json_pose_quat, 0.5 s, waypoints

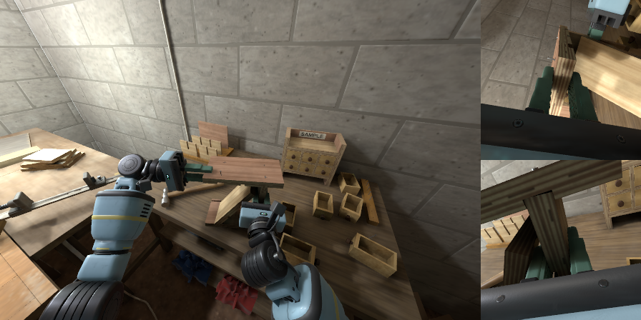R 551 -95 974, 99 -15 -1, -15 -98 -11, 18. L 560 57 1041, -15 -99 -3, 0 3 -100, 20. Base. Head -4 35. Camera 202 -7 1330, 82 -6 -57, -7 -100 0
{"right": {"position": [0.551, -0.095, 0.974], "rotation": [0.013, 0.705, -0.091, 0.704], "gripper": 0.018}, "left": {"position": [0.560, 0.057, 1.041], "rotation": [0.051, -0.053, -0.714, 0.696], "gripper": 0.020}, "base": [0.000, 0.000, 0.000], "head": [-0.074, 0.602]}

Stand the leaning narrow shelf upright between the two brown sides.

{"right": {"position": [0.551, -0.094, 0.974], "rotation": [0.012, 0.704, -0.091, 0.705], "gripper": 0.033}, "left": {"position": [0.560, 0.058, 1.041], "rotation": [0.048, -0.050, -0.714, 0.696], "gripper": 0.000}, "head": [-0.071, 0.602]}
